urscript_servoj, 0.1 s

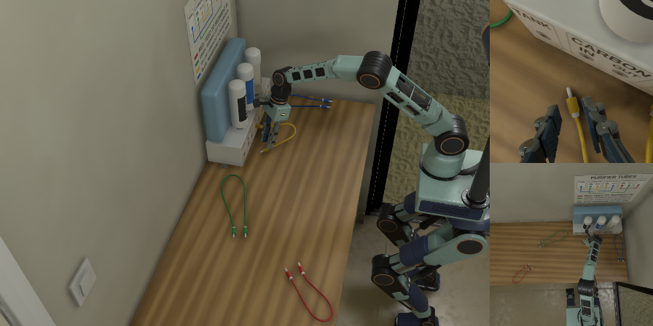R joints -8 44 -25 80 36 55 -71, 662 -30 54, 20 18 -96, 67 -75 0, 30. Torso joints 273. Base. Camera 265 1442 1472, 23 -67 -71, -96 -26 -6
servoj([-0.1348, 0.7635, -0.4339, 1.3896, 0.6369, 0.9533, -1.2469])
rq_move(199)
set_torso([0.273])
set_base([0.000, 0.000, 0.0000])

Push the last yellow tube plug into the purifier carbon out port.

servoj([-0.1381, 0.8081, -0.4268, 1.3760, 0.6224, 0.9327, -1.2499])
